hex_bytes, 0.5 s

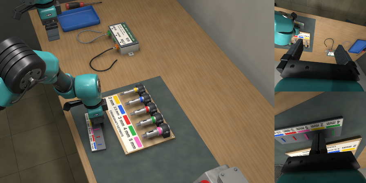R -160 1076 894, 9 100 2, -24 0 97, 1. L -313 753 1043, 0 100 0, -38 0 93, 94. Camera 1091, -1 72 70, 100 1 0

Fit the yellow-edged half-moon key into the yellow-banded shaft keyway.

7888396CE7FC7FF7D4FFF800800800800800800000
